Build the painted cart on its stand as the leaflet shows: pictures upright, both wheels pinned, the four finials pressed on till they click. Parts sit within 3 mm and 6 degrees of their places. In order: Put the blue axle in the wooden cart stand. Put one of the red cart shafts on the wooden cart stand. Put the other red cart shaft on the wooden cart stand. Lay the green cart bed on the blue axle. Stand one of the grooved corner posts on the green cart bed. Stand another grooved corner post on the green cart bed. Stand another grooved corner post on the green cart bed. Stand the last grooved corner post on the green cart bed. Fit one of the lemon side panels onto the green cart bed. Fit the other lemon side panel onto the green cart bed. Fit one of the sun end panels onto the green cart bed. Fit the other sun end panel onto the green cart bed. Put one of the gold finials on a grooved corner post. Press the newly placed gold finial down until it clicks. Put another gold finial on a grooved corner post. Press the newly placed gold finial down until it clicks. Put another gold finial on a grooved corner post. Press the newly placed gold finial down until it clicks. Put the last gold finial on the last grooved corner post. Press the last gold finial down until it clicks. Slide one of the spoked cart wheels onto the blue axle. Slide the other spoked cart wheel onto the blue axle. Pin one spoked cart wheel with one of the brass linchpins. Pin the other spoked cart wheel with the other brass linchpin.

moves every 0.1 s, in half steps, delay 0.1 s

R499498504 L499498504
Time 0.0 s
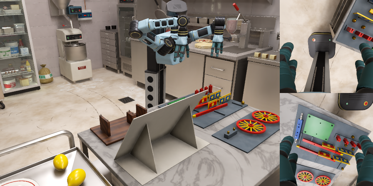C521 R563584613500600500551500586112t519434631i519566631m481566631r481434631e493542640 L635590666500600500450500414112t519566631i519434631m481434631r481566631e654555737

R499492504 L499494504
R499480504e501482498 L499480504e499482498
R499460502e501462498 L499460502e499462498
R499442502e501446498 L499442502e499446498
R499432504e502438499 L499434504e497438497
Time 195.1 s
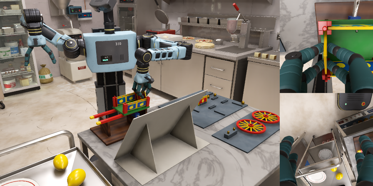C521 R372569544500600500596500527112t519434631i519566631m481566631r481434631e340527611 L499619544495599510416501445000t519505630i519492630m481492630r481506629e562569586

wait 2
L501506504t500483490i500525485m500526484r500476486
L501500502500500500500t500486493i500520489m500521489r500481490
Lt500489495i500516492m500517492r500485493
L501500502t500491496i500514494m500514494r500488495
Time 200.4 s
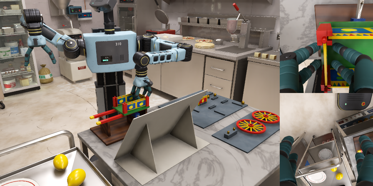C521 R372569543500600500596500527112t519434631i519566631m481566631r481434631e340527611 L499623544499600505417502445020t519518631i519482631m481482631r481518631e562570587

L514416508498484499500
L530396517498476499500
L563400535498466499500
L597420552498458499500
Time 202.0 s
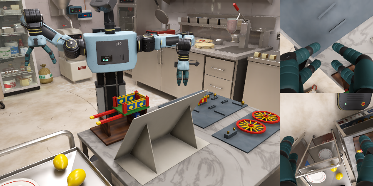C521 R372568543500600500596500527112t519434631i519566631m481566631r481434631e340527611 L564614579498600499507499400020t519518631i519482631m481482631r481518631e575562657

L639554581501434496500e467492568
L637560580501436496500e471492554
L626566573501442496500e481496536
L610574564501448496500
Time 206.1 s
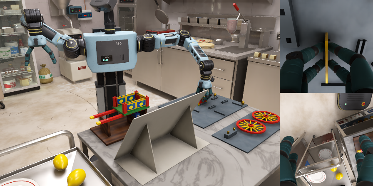C521 R372568543500600500596500527112t519434631i519566631m481566631r481434631e340527611 L599649599500600500561500421001t519509632i519491632m481492632r481509632e573561663

Lt500485492i500523486m500524486r500478487
Lt500480488i500531479m500532478r500470479
Lr500471481
Lr500472481
Lm500530480
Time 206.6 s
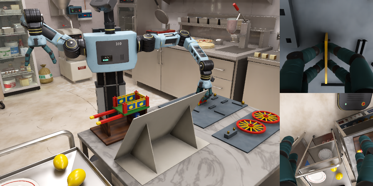C521 R372568543500600500596500527112t519434631i519566631m481566631r481434631e340527611 L599649599500600500561500421000t519507630i519493631m481493631r481507631e573561663

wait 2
L498470499
L494440498500502500500e490500520
L475412486500510500500
L448400472500520500500
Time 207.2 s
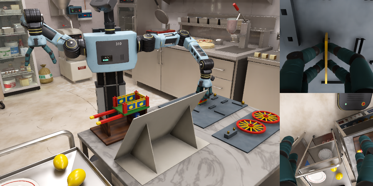C521 R372568543500600500596500527112t519434631i519566631m481566631r481434631e340527611 L599644598500600500561500421000t519507630i519493631m481493631r481507631e571561665

L416402452500532500500
L391410438500540500500
L374422427502544501500
L364430422502548501500
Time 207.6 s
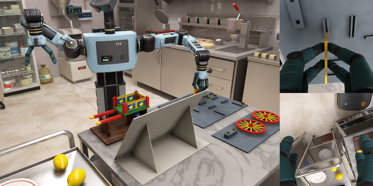C521 R372568544500600500596500527112t519434631i519566631m481566631r481434631e340527611 L586629591501600500547499412000t519507630i519493631m481493631r481507631e572561664

L359436421502550501500
L357440420502552501500
L355440419499554502500
L355442419499556502500
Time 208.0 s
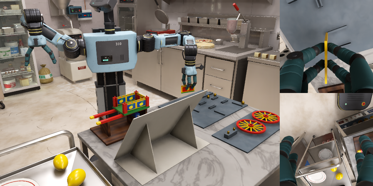C521 R372568543500600500596500527112t519434631i519566631m481566631r481434631e340527611 L565619578501600501523500403000t519506630i519493631m481493631r481507631e577562651

L355440419501556502500
Re501500498 L357440420501558502500e511502343
L357440420501558502500
L357442420500558500500t500483490
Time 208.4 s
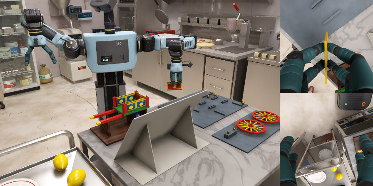C521 R372568543500600500596500527112t519434631i519566631m481566631r481434631e340527611 L543610566501600501493501400000t519506630i519493631m481493631r481507631e579564628

L357446420500558500500
L355448419499556502500
L353452419499556502500
L351456418499554502500e411476349
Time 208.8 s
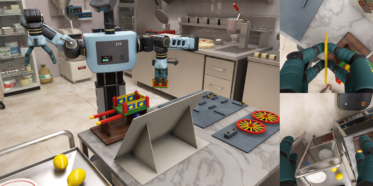C521 R372568543500600500596500527112t519434631i519566631m481566631r481434631e340527611 L521602553501600501463502407000t519507630i519493631m481493631r481507631e572561601

L351462418499554502500e397468361
L349468418499552502500e386456377
L350476416499550502500e374454390
L352484416498548501500
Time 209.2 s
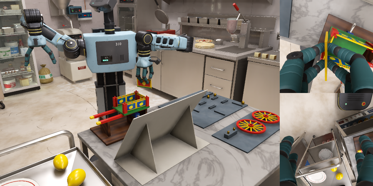C521 R372569543500600500596500527112t519434631i519566631m481566631r481434631e340527611 L498596539501600502438503421000t519507630i519493631m481493631r481507631e555556580

L363502422498544501500
L379522431497538503500
L410546451497528503500
L445562469497520503500
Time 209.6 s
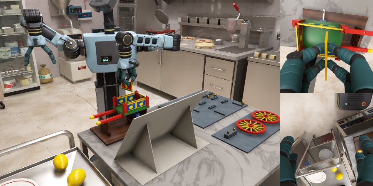C521 R371569543500600500596500527112t519434631i519566631m481566631r481434631e340527611 L477596527502600503422503438000t519507630i519493631m481493631r481507631e536554569

L473554486
hold
L498516499498502501500
hold
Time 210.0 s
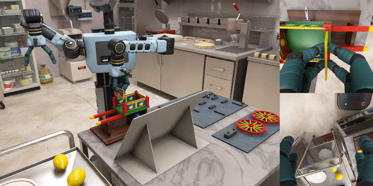C521 R372569543500600500596500527112t519434631i519566631m481566631r481434631e340527611 L472604524501600502418502443000t519507630i519493631m481493631r481507631e533557568

hold
hold
hold
hold
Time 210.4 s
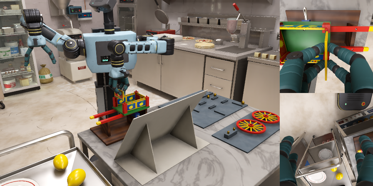C521 R372569543500600500596500527112t519434631i519566631m481566631r481434631e340527611 L472604524501600501418501443000t519507630i519493631m481493631r481507631e533557568

L503498503
L505498506
Lt500483491m500531479
hold
hold
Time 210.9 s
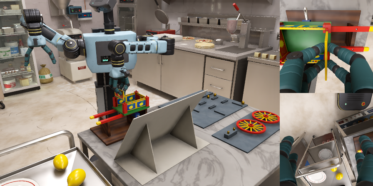C521 R372569543500600500596500527112t519434631i519566631m481566631r481434631e340527611 L472604524501600501418501443000t519507630i519493631m481493631r481507631e534557568

hold
L502500501506500502500
L502500501512500503500
L502500501512502503500
hold
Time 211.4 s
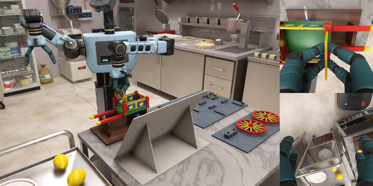C521 R372569543500600500596500527112t519434631i519566631m481566631r481434631e340527611 L472604524500600506418503443000t519507630i519493631m481493631r481507631e533558568

L501500502504500501500
hold
hold
hold
L501506502
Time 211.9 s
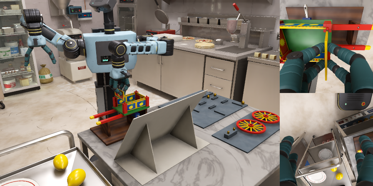C521 R372569543500600500596500527112t519434631i519566631m481566631r481434631e340527611 L472605524499600507418503443000t519507630i519493631m481493631r481507631e532558567

L501512502
L501514502
hold
Lt500484492m500531478r500472481
